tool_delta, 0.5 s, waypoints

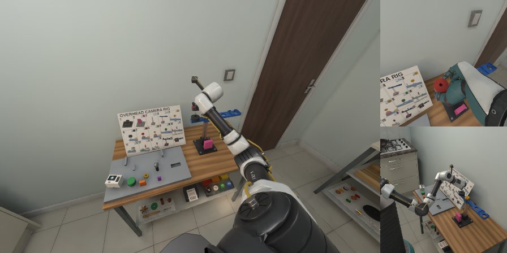R 41 366 665, -50 82 27, 47 0 88, 21, tips 15 22 124, 16 72 125, 7 45 63, -10 43 56, -22 42 51. Base. Head -41 36. Camera 710, 1 61 79, 100 -2 0

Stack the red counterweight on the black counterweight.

R489511517499499500485t503527492i504472491m500500500r500500500l500500500 B500500500 E500500
